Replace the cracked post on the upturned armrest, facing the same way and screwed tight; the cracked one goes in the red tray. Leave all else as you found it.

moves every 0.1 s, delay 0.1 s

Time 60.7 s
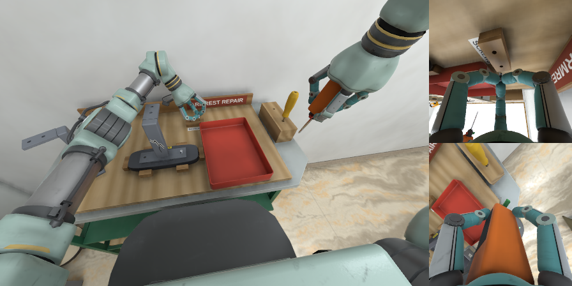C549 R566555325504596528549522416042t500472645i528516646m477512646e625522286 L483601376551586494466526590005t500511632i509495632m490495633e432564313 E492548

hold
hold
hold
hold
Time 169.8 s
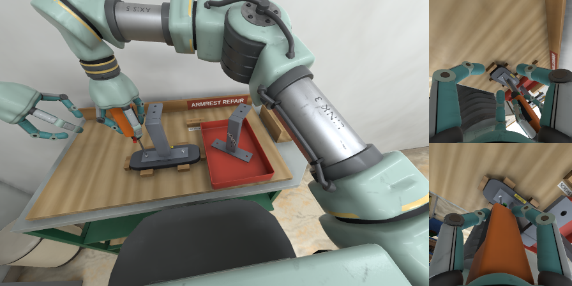C549 R443571324497600501597503525041t500472645i529514646m478512646e515519315 L399573327539588526496473596062t500539641i533480641m466480641e359551250 E492548

R501504498
hold
hold
hold
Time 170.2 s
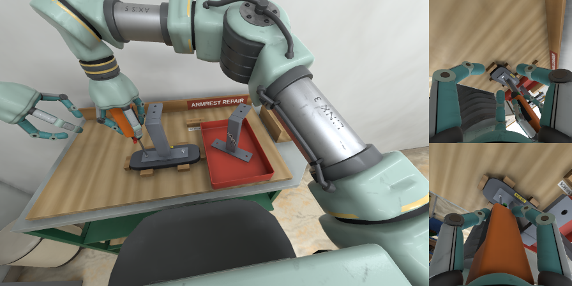C549 R443571324498600500597502525041t500472645i529515646m477512646e515518315 L399573327539588526496473596062t500539641i533480641m466480641e359551251 E492548

hold
hold
hold
R501504498
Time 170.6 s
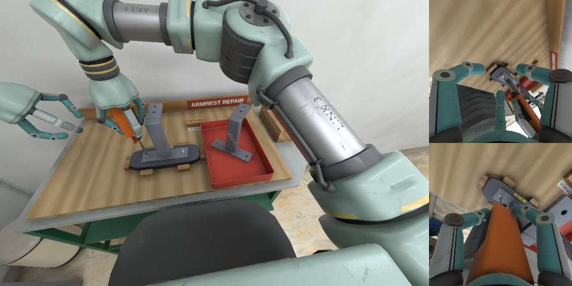C549 R443571324498600500597502525041t500472645i529514646m477512646e514518315 L399573327539588526496473596062t500539641i533480641m466480641e359552251 E492548

hold
hold
R502503499
hold
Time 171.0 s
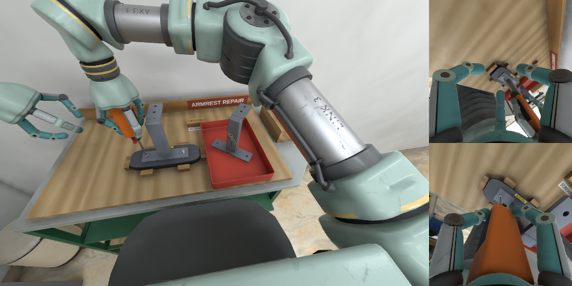C549 R443572323498600500597502525041t500471645i529514646m478512646e515519315 L399573327539588526496473596062t500539641i533480641m466480641e359551250 E492548

hold
hold
hold
hold
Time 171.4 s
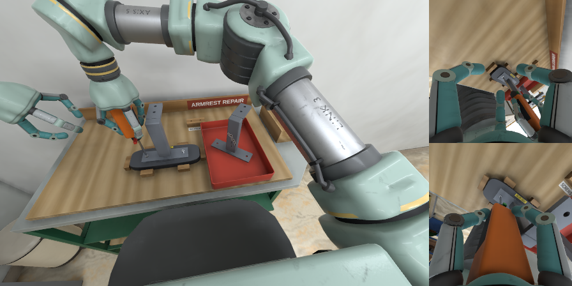C549 R443572323498600500597502525041t500471645i529514646m478512646e515519315 L399573327539588526496473596062t500539641i533480641m466480641e359551251 E492548

R502502499
hold
hold
Rt500529486i459480474
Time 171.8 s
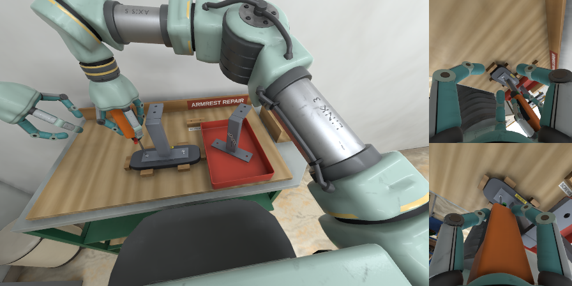C549 R443572323498600500596502527041t500472645i530513646m479513646e515519315 L399573327539588526496473596062t500539641i533480641m466480641e359551251 E492548

hold
Ri457482474m534479474
hold
hold
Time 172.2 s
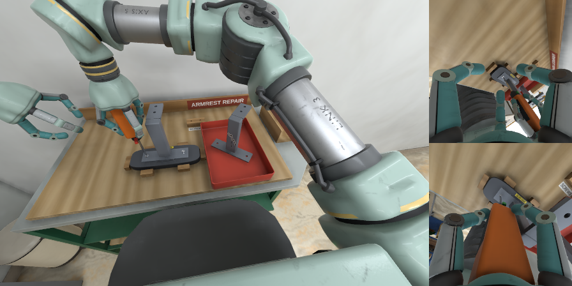C549 R443572323498600500596502527041t500472645i531512646m480514645e514519315 L399573327539588526496473596062t500539641i533480641m466480641e359552251 E492548

R502501500500496500500i457483474m533478474
R502500501500488500500
R502499501500482500500
R502499501500479500500
R502499500500481499500
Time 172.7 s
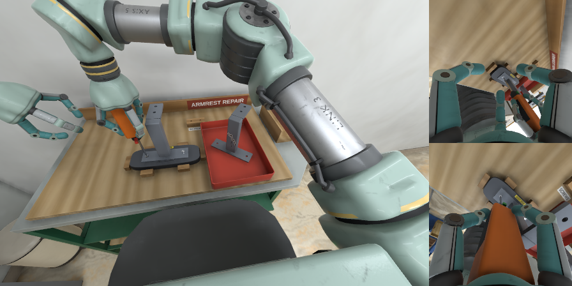C549 R443572324498600500593502536041t500472645i530513646m479512646e515519315 L399573327539588526496473596062t500539641i533480641m466480641e359551251 E492548

R502499499500485499500
R501497499
R502495498500496500500i458482474
R502493498
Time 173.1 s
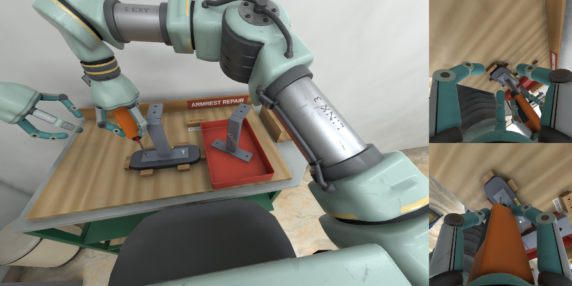C549 R444572324498600499585502552041t500472645i530514646m478512646e515518315 L399573327539588526496473596062t500539641i533480641m466480641e359551250 E492548

R502492498
R502492499
hold
hold
